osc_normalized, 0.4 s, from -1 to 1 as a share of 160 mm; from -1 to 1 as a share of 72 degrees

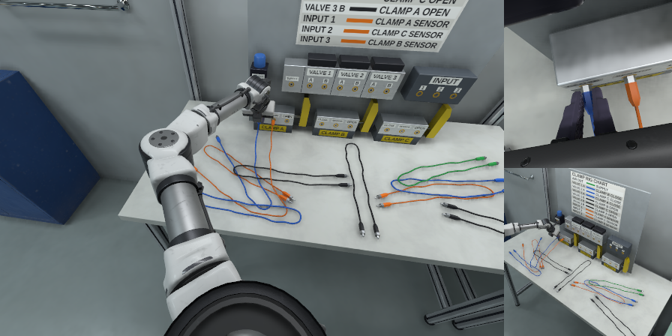R 988 -87 70, 51 -11 -85, -21 -98 -1, 13. Base. Head -4 48. Camera 249 -6 609, 67 -5 -74, -7 -100 0

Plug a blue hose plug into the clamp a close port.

[-0.004, 0.002, 0.002, -0.001, -0.003, -0.001, 0.48, -0.002, 0.000, 0.000, 0.000, 0.000]
